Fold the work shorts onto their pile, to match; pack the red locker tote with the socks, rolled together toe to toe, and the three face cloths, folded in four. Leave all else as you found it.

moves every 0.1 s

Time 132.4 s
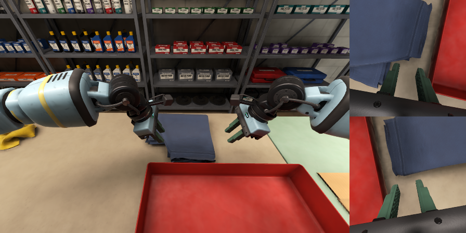C540 R549593333466592518502482598031e625544271 L489594334534592517498519402031e399542293 E500540

R493507525503500500500 L510506525503500500500
R493507524503500500496 L509507524503500500496
R493508523503500500500 L508508523503500500500
R493509522503500500495e487501512 L508509522503500500495
R493510521503500500500 L508510520
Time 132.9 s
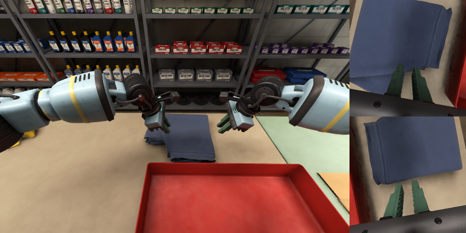C540 R546598345466591522502477597017e618546278 L494598347534592521497523403017e408545297 E500540

R494509520503501500496 L508510519503499499496
R494511519503501500500 L508510519
R493511518503500500497 L507511518503500500497
R492513517 L507513518
R493515516 L508515517
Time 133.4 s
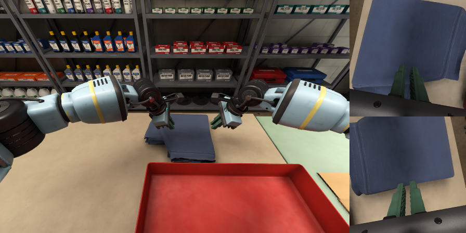C540 R543603355466590526502473596010e611549284 L498604356535590525498527404010e415549299 E500540

R492519516 L508518516
R493522515501500500497 L507522514500500500496
R494523511 L506523511e514510502
R497523507 L504524507e511510501
R498521504 L502521504
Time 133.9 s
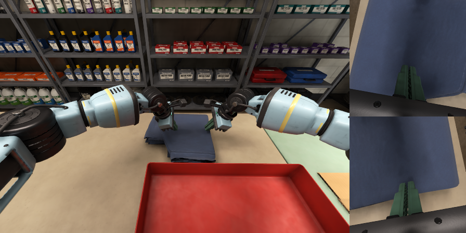C540 R539613362466590527502472596003e604555287 L501614363535591524497527404002e424555300 E500540

R500517502 L501517502
R500514500 L500514501
R500510500 L500510500
R500505500500500500497
R500502500
